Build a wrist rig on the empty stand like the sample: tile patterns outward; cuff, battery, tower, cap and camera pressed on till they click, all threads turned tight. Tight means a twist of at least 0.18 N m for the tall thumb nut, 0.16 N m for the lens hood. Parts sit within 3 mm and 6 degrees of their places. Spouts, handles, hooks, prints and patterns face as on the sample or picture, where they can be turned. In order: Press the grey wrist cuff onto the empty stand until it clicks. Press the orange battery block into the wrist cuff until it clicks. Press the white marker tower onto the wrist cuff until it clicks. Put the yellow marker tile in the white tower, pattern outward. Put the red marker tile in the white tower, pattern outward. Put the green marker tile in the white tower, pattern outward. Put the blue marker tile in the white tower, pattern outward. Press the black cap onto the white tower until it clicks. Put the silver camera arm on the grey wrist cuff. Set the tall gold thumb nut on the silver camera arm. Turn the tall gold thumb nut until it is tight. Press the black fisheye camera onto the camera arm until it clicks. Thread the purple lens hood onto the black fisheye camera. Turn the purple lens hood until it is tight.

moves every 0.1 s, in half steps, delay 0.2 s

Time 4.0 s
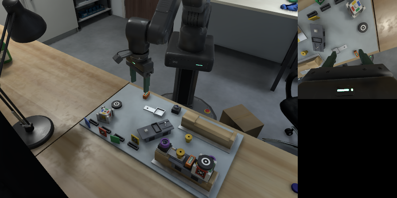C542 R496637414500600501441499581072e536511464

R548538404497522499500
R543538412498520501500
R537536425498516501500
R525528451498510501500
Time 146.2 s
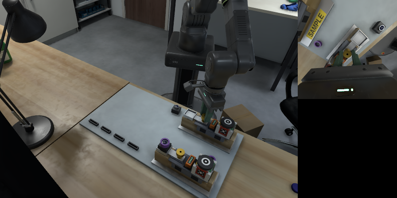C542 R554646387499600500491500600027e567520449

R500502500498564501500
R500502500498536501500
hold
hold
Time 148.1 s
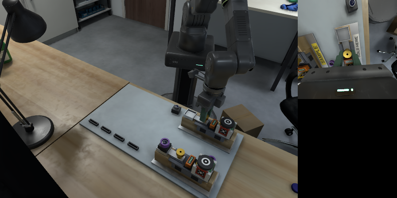C542 R554646387500600500568500573026e567520449

hold
hold
hold
R500502500500508500490
R500504500500514500500
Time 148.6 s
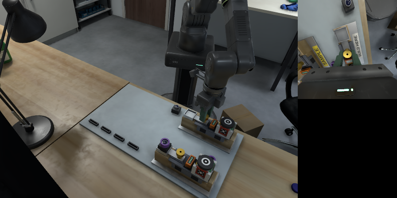C542 R554646387500600501573500568026e567520448

R500504500500516500500
R500504500500516500500
hold
hold
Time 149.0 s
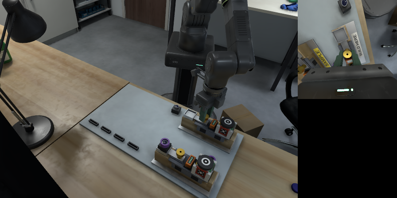C542 R554646387500600501580500560026e567520448

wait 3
R500504500500508500500
R500504500498514501500
R500504500498516501500
R500504500500516500500
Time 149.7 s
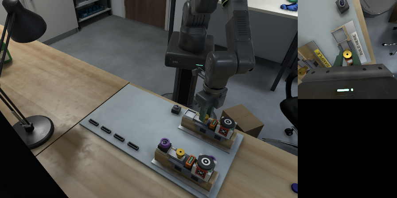C542 R554646387500600500583500556026e567520448

hold
hold
R500504500500510500500
R500504500498518501500
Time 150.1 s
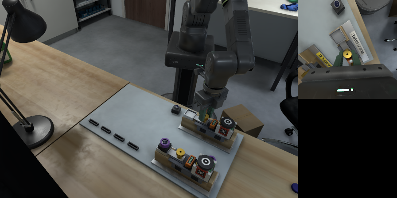C542 R554646387500600501587500549026e567520448

R498504501498522501500
R498504501500520500500
R500504500500512500500
hold
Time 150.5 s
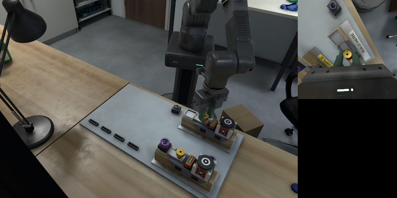C542 R554646387500600500593500538026e566520448

hold
R500504500500500500510
R500504500500500500509
hold
hold
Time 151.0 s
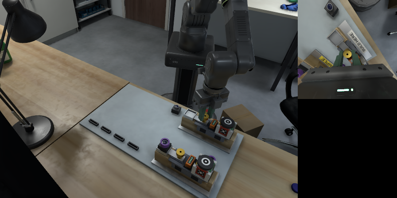C542 R554646387500600501594500534026e566520448

R498500501498496501500
R499496503498478501500
R499494503500456500500
R501494502500428500500
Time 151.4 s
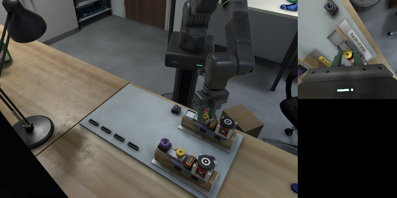C542 R554647387499600500593500537035e567520448

R501496502500406500500
R501498502500396500500
R499498503500394500500
R499498503502394499500
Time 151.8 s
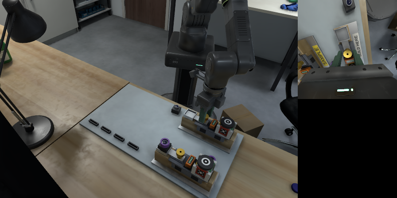C542 R554646387499600500565500576035e567520449

R499498503502394499500
R499500503500394500500
R499500504499394498500
R499498504500392500500
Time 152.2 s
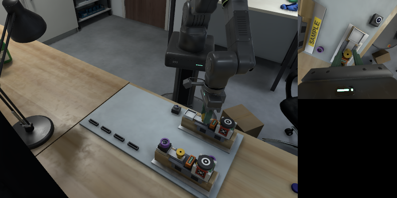C542 R554646387499600500482500598035e567520449

R499498503500392500500
R501498502500394500500
R498500501500394500500
R498500501500394500500
